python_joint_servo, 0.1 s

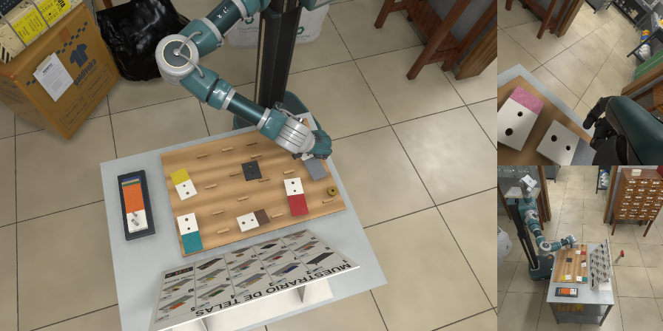R joints 49 76 -70 110 -73 54 117, 404 -235 47, -2 -2 -100, 13 99 -2, 34, tips 15 13 111, 15 81 112, 6 43 74, -10 40 66, -21 39 59. Torso joints 677. Base. Camera 694 -664 946, -35 25 -90, 53 85 3
arm.servo_j([0.857, 1.323, -1.223, 1.912, -1.273, 0.946, 2.047])
arm.gripper.move(0.034)
arm.move_thumb(0.015, 0.013, 0.111)
arm.move_index(0.015, 0.081, 0.112)
arm.move_middle(0.006, 0.043, 0.074)
arm.move_ring(-0.010, 0.040, 0.066)
arm.move_little(-0.021, 0.039, 0.059)
torso.move(0.677)
base.move(0.000, 0.000, 0.000)

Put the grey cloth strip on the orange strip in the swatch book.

arm.servo_j([0.846, 1.307, -1.227, 1.891, -1.278, 0.936, 2.032])
arm.gripper.move(0.035)
arm.move_middle(0.006, 0.044, 0.074)
arm.move_ring(-0.010, 0.040, 0.065)
arm.move_little(-0.021, 0.038, 0.059)
